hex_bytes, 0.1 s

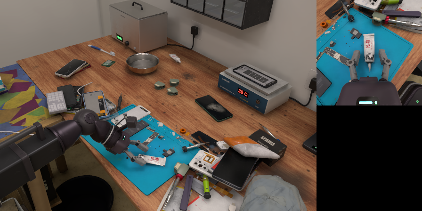R -39 634 610, 81 58 -8, -10 1 -99, 44. Camera 661, 0 59 81, 100 -1 0

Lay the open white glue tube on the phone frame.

8207FE7EB8008008005F0
